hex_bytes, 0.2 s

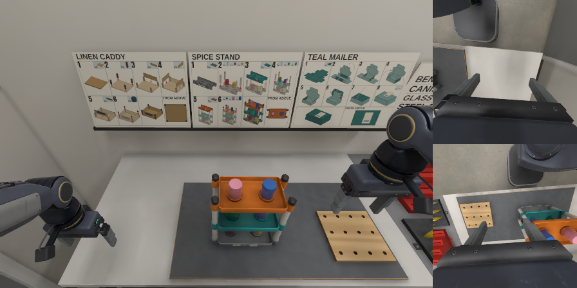R 315 406 248, -1 100 0, -100 -1 -1, 80. L -347 570 243, 0 100 0, -100 0 0, 110. Base. Head 0 41. Camera 788, 0 66 75, 100 0 0

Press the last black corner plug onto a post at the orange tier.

8E56ED7B380080080045E8047FE7FE800800800000800800800800800
